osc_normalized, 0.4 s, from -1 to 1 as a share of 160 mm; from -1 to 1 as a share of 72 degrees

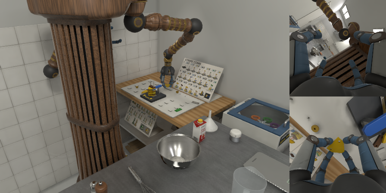R 636 -198 935, 0 0 -100, 19 98 0, 51, tips 0 -34 179, 37 0 179, 0 36 179, -37 0 179. L 258 93 1388, -25 -92 30, 38 19 90, 138, tips 0 79 179, 78 0 179, 0 -79 179, -78 0 179. Base. Camera -1034 -995 1714, 76 48 -44, 52 -85 -2

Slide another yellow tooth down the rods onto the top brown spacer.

[-0.078, 0.025, 0.231, 0.000, -0.004, 0.158, 0.62, 0.000, 0.000, 0.000, 0.000, 0.000, 0.000, 0.000, 0.000, 0.000, 0.000, 0.000, 0.000, 0.000, 0.000, 0.000, 0.000, 0.000, 0.000, -0.41, 0.000, 0.000, 0.000, 0.000, 0.000, 0.000, 0.000, 0.000, 0.000, 0.000, 0.000, 0.000, 0.000, 0.000, 0.000]
